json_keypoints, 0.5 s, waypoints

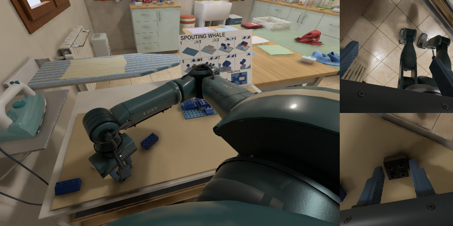R 351 -115 858, 1 -1 -100, -7 100 -1, 39. L 301 282 1125, 0 0 -100, 0 -100 0, 110. Base. Head -45 43. Camera 88 -59 1308, 52 -52 -68, -71 -71 0
{"right": {"points": [350.5, -113.5, 977.6, 353.4, -144.2, 857.9, 349.1, -84.9, 857.4]}, "left": {"points": [300.5, 281.9, 1245.3, 300.6, 216.9, 1125.3, 300.6, 346.9, 1125.3]}, "base": [0.0, 0.0, 0.000], "head": [-0.787, 0.743]}

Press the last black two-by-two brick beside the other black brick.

{"right": {"points": [350.3, -113.4, 972.3, 352.6, -134.1, 852.5, 349.8, -94.7, 852.2]}, "left": {"points": [300.6, 281.9, 1245.3, 300.6, 216.9, 1125.3, 300.6, 346.9, 1125.3]}}
